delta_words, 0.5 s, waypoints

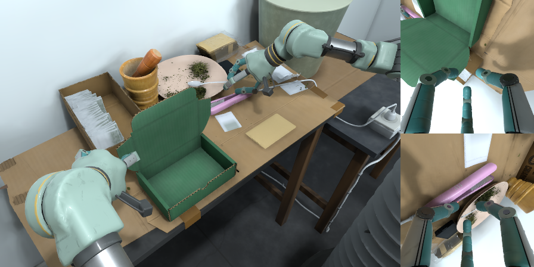R 89 568 747, -64 74 20, -71 -67 21, 38, tips 0 -26 146, 24 14 147, -24 13 146. L -183 476 366, -9 67 74, -6 74 -67, 39, tips 0 28 147, 24 -14 147, -24 -14 147. Base. Camera 619, -1 72 69, 100 2 0

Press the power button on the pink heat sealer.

R up 30 tipaway 0 open 4t500493502i500500500m500500500 L left 1 down 1 tipaway 0 open 1t500501501i500500500m500500500 B500500500
